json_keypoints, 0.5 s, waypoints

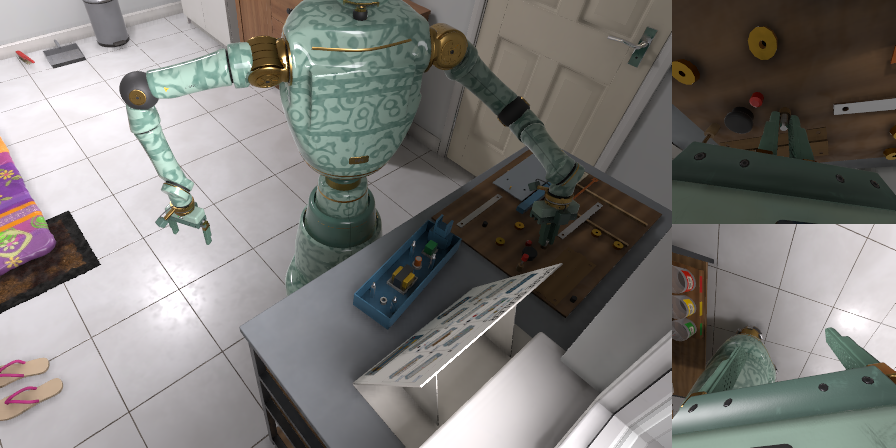R 103 -523 682, 0 0 -100, -56 -83 0, 110. L 473 468 836, 26 -1 -97, 5 100 0, 14. Base. Camera 1145 -341 1798, -65 18 -73, 24 97 3
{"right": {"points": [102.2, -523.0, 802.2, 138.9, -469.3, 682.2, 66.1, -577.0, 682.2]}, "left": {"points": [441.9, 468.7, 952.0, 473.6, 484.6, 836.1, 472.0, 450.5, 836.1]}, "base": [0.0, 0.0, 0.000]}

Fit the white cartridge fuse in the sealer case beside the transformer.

{"right": {"points": [102.2, -522.9, 802.2, 138.9, -469.2, 682.2, 66.1, -576.9, 682.2]}, "left": {"points": [441.6, 467.4, 967.8, 473.1, 476.3, 851.9, 472.2, 456.3, 851.9]}, "base": [0.1, -0.1, 0.000]}
